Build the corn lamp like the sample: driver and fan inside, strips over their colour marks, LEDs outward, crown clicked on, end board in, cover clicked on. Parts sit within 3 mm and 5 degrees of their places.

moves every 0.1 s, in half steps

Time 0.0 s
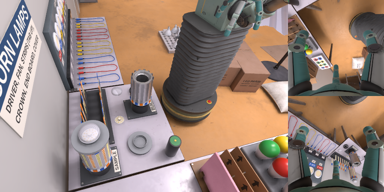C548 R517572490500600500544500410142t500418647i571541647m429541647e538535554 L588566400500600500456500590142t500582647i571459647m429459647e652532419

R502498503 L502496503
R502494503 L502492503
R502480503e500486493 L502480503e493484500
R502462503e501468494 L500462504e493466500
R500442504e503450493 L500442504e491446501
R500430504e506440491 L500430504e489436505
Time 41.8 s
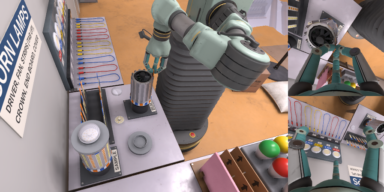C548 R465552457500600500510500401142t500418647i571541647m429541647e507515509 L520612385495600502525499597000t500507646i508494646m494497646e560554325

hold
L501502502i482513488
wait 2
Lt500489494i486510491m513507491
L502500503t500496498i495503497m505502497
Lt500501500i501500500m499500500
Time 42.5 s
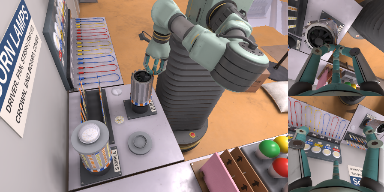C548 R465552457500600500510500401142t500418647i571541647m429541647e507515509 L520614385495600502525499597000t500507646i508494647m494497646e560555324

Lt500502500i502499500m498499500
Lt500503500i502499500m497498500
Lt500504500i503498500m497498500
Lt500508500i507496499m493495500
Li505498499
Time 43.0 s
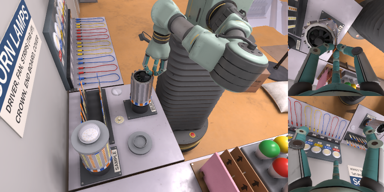C548 R465552457500600500510500401142t500418647i571541647m429541647e507515509 L520614385495600502525499597010t500512647i512492647m489495646e560555325

Lt500505500
L503494501i501500500
L503486501t500501500
L501472502t500501500
L498454501
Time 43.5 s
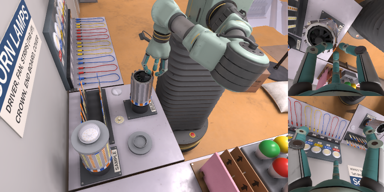C548 R465552457500600500510500401142t500418647i571541647m429541647e507515509 L520613385495600502525499597020t500518647i515491646m485491646e560555324

L487448491
L464456473499500498500
L436478451
L409506432
L392528419498500497500
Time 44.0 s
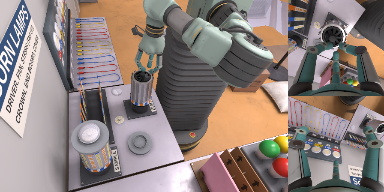C548 R465552457500600500510500401142t500418647i571541647m429541647e507515509 L512606379496600502525499597020t500518647i515491646m485491646e560552325

L386544414e465506513
L385552412
L388556413497498499500
L389560414497498499500
L393564417496498498500
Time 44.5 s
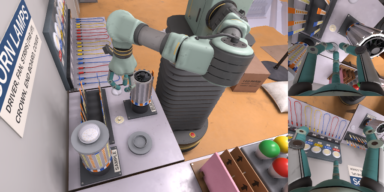C548 R465552457500600500510500401142t500418647i571541647m429541647e507515509 L488617361499600502524499597020t500518647i515491646m485491646e552555328

L402568425
L418568438497500499500
L442566457
L466558476
L486544490
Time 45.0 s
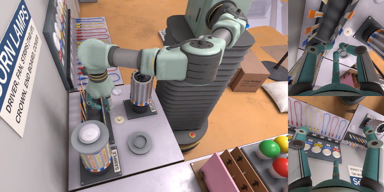C548 R465552457500600500510500401142t500418647i571541647m429541647e507515509 L472631348500600501524499597020t500518647i515491646m485491646e541560333

L497526499
L501512502
L502504503
hold
hold
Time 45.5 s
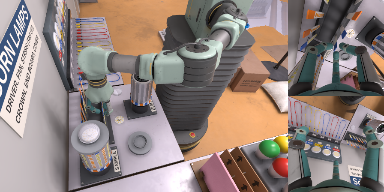C548 R465552457500600500510500401142t500418647i571541647m429541647e507515509 L472635348500600500524500597020t500518647i515491646m485491646e540563333

hold
L502498503t500497500i498502500m502501500
Lt500495500i496502500m503502500
L502500503t500495500i496502500
L502498503t500495500i496502500m503502500
Lt500495500i496503500m504502500
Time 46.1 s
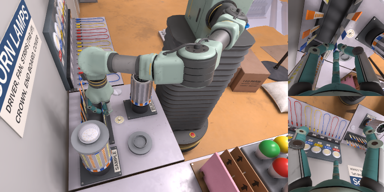C548 R465552457500600500510500401142t500418647i571541647m429541647e507515509 L472635348500600500524500597010t500512647i511493646m488493646e540563333

Lt500495500i496503500
L502488503t500495500i496503500m504502500
L502476503t500499500i500501500m504502500
L502452503i500500499m504502500
L504426502m504502500
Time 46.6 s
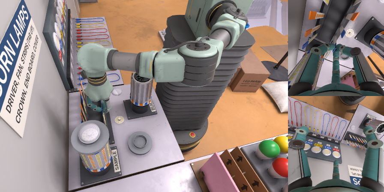C548 R465552457500600500510500401142t500418647i571541647m429541647e507515509 L472631348500600500524500597004t500509647i510494647m492496647e540561333

L509394506500494500500t500495498i493504497m503502498
L516368514500488500500t500489495i486508493m510506493
L529354527500480500500t500484492i480512488m516509488
L544352539498478501500t500484491i480512487m518509487
L560360554498476501500m517509488
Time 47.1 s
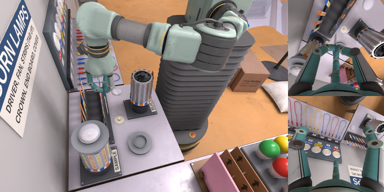C548 R465552457500600500510500401142t500418647i571541647m429541647e507515509 L476605352499600500514500599000t500506646i508494647m494497645e544550333

L575370566499476503500
L587382577499476503500
L594394585501476502500i482513486
L601408592500476500500
L606420596500476500500
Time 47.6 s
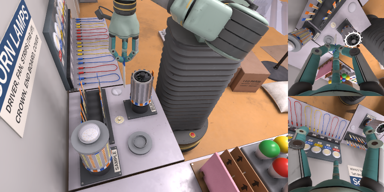C548 R465552457500600500510500401142t500418647i571541647m429541647e507515509 L494583368497600499497501600000t500506646i508494646m494497645e553539332

L610430598498476501500
L610440598498476501500
L603456591500478500500
L589474581500482500500
L566498560502488499500
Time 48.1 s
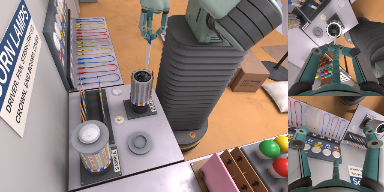C548 R465552457500600500510500401142t500418647i571541647m429541647e507515509 L514574386496600498481502598000t500506646i508494646m494497645e557534333

L542516540
L523522521502496499500
L509516511
hold
L502502503
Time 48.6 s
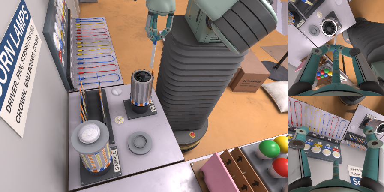C548 R465552456500600500510500401142t500418647i571541647m429541647e507515509 L518577389496600498479501598000t500506646i508494646m494497645e556535333

hold
Lt500486492i482514487
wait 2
L502500506
L500504507502502499500
L501512509
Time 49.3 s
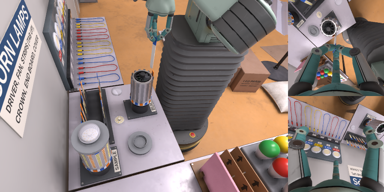C548 R465552457500600500510500401142t500418647i571541647m429541647e507515509 L517578390497600499479501598000t500506646i508495647m494497645e555535333

L502520506
L502530503
L501538502
L502548503
L502558503
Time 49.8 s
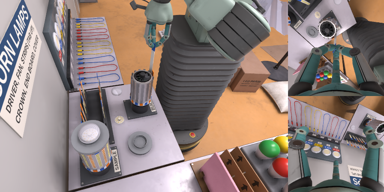C548 R465552457500600500510500401142t500418647i571541647m429541647e507515509 L517585390497600499480500598000t500506646i508495647m494497645e554539332

L504572502
L501584502e493542488
L502594503e491544489
L502596503
L504586502i482515486
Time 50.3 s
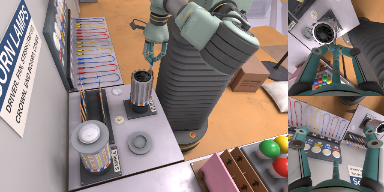C548 R465552457500600500510500401142t500418647i571541647m429541647e507515509 L517604390497600499480500598000t500506646i508495647m494497645e553547329

L504572502
L504552502
L502536503
L502520503
hold
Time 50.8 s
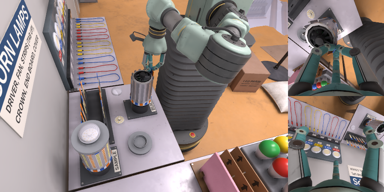C548 R465552457500600500510500401142t500418647i571541647m429541647e507515509 L517613390497600499480500598000t500507646i508495646m494497645e551553328

L502502503
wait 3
L503498501t500490494i486511490m512507492
Lt500496498i495504497m504502497
L503500501t500501500i501500500m499500500
L502500503t500502500i502499500m498499500
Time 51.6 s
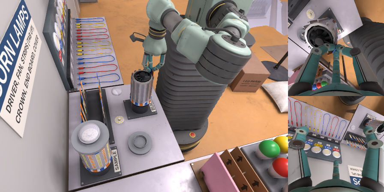C548 R465552457500600500510500401142t500418647i571541647m429541647e507515509 L517614390497600499480500598002t500508647i509494647m493497646e552554328

Lt500503500i503499500m497498500
Lt500504500i503498500m497498500
Lt500508500i507496500m494496501
Li505497500m494496501
Lt500505500i503499500
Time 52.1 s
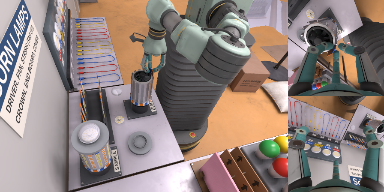C548 R465552457500600500510500401142t500418647i571541647m429541647e507515509 L517614390497600499480500598017t500516647i515491647m487493646e551554328

L502494503i501500500m497498500
L501486502t500501500
L501474502m499499500
L500456500
L491450494500502500500
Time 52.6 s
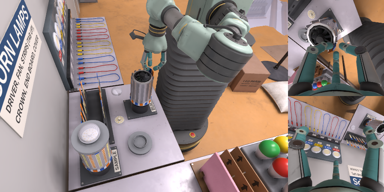C548 R465552457500600500510500401142t500418647i571541647m429541647e507515509 L517610390497600499480500598020t500518647i516491647m484491646e552552328

L468456480500506500500
L441474464500514500500
L412500444499520498500
L392524431499526498500
L384544425499530498500
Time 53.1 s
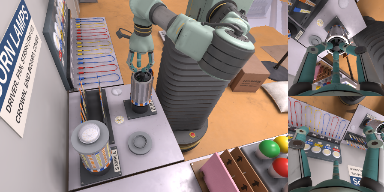C548 R465552457500600500510500401142t500418647i571541647m429541647e507515509 L502608380498600500491500600020t500518647i516491647m484491646e552551329

L382552423499532498500
L384558425499532498500
L387562427499532498500
L391566429500530500500
L400568436500528500500
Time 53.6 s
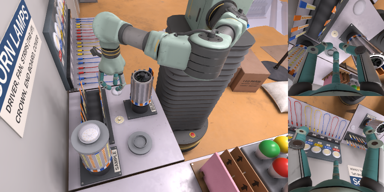C548 R465552457500600500510500401142t500418647i571541647m429541647e507515509 L479621365500600501513499599020t500518647i516491647m484491646e543555333

L417570448500524500500
L440566462498520501500
L467558481
L486544492
L497526499
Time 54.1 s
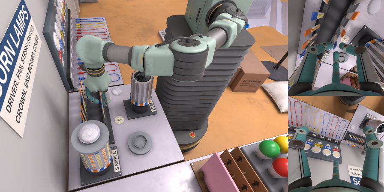C548 R465552457500600500510500401142t500418647i571541647m429541647e507515509 L469634358500600500524500597020t500518647i516491647m484491646e535562337

L501512502
L502504503
hold
hold
hold
L504498502t500497500i497501500m502501500
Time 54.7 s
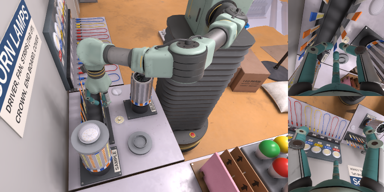C548 R465552457500600500510500401142t500418647i571541647m429541647e507515509 L469635358500600500524500597020t500518647i516491647m484491646e535563337

Lt500495500i495503500m504502500
Lt500495500
L502498503t500495500i495503500m504502500
Lt500495500i495503500m504502500
L502496503t500495500i495503500m504502500
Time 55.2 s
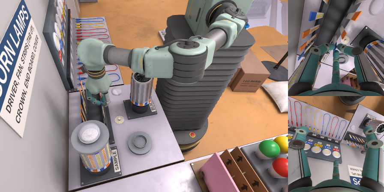C548 R465552457500600500510500401142t500418647i571541647m429541647e507515509 L469635358500600500524500597008t500511647i510494647m489494647e535563337

L502488503t500495500i495503500m504502500
L503478501t500499500i498502499m501500500
L503456501t500494496i491506494m507504496
L504432502t500489493i484510488m514507491
L508400505500506500500t500484490i479513484m518509487
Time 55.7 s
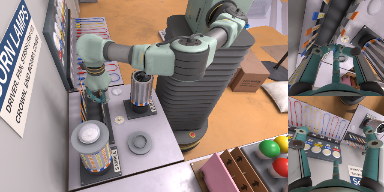C548 R465552457500600500510500401142t500418647i571541647m429541647e507515509 L469630358500600500524500597001t500508646i508495647m492497645e536560337

L515374509500512500500t500486492m516507490
L529358512501518502500i481514486m515506491
L545352519501522502500m516507490
L564360526499524503500
L581368534498524501500
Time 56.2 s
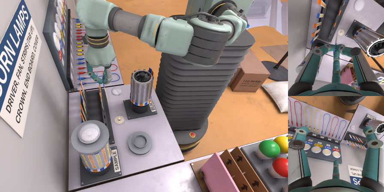C548 R465552457500600500510500401142t500418647i571541647m429541647e507515509 L475604360499600501535500594000t500507646i507495647m493498645e542547335

L595380542498524501500
L607390546500524500500
L617404549501524502500
L625414551501524502500
L629426553501524502500e566472484
